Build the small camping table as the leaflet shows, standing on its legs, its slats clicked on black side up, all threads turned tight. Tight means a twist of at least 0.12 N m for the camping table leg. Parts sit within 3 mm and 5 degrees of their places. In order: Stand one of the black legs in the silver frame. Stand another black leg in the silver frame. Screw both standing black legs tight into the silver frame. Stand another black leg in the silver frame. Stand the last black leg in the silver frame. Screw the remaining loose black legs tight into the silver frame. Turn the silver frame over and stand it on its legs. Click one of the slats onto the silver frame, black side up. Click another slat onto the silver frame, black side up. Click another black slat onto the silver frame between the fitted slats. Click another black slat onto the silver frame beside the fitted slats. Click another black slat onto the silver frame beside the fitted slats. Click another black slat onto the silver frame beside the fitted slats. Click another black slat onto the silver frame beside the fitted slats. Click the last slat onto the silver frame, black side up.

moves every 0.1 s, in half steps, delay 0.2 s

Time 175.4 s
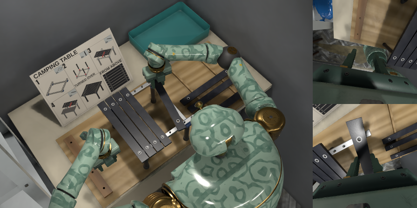C560 R491830465501600500590499544033e564789471 L446823375499600500580500560050e421771307

R446502455500482502500
R468500474500492502500
R489500491500496500500
hold
R500498500
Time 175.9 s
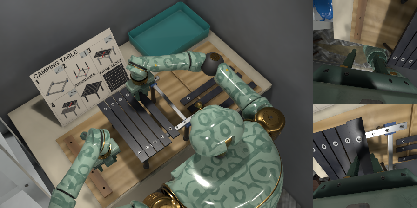C560 R476830453500600500580500560033e547787462 L446823375499600500580500560050e421771307

hold
hold
R502508500498502502500
R504514499498504502500
R504514499
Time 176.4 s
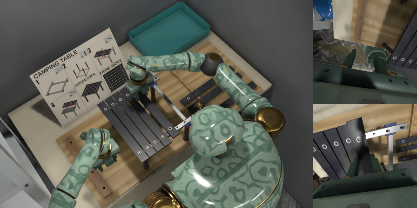C560 R476830453500600500580500560033e546787462 L446823375500600500580500560050e421771307

R502510500
R500508500
R500506500
R502506500
R502506500500500500511
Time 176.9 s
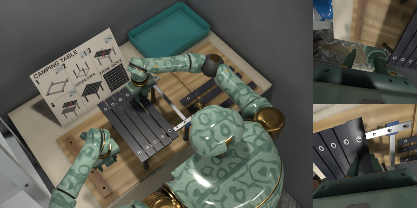C560 R476834453499600500581501559033e547790463 L446823375500600500580500560050e421771307

R502504500
hold
hold
R501498496
R514492482
R526488464500500500463
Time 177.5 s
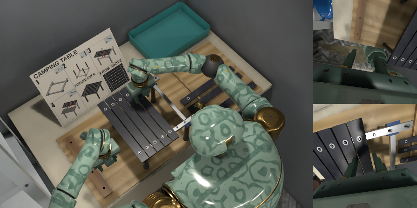C560 R476835453499600500581501559044e548790463 L446823375500600500580500560050e421771307

R534488453
R536494451e515514508
R528504464
R515514480
R505526493
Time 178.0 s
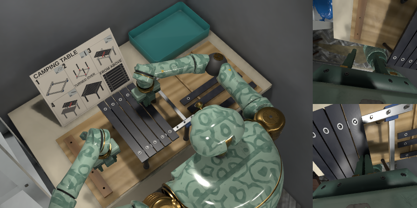C560 R483833444499600500581501559004e551792465 L446823375500600500580500560050e421771307

R502530498
R502528500500500498500
hold
hold
hold
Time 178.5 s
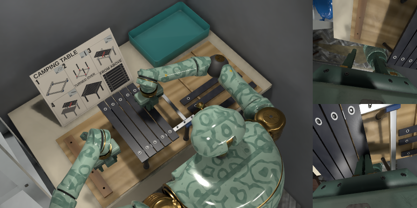C560 R485835442498600500581501559004e552794465 L446823375499600501580500560050e421770307

R500502500
R504480503498502498540
R525472519498510500540
R551478538500520502523
R572490553500530500500
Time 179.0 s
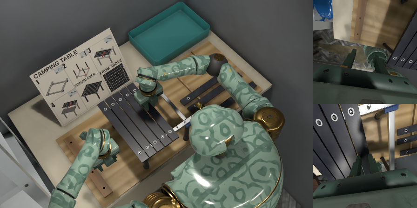C560 R485834442500600500581500558022e552793465 L446823375500600500580500560050e421771307

R579498562500534500500
R581504564500536500500
R581508562500536498500
R576514559500536498500e580520514
R572522555500536498500
